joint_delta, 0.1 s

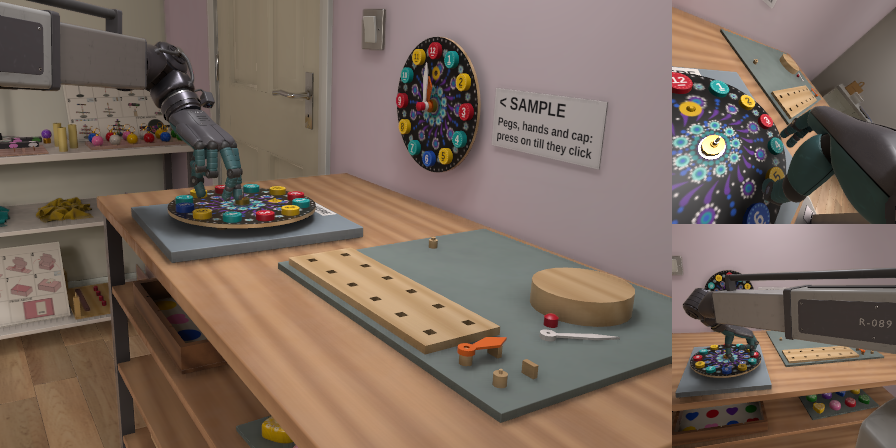R joints -38 83 187 -38 -101 109, 613 283 85, -3 -10 -99, 28 -96 9, 61, tips 15 8 122, 23 88 123, 6 80 122, -8 32 78, -18 33 70. Torso joints 705. Base. Camera 137 -738 350, 55 79 -27, 82 -57 2

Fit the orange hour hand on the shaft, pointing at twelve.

R500500500500500500504t500483499i494515496m500460472r500499499l500500500 B500500500
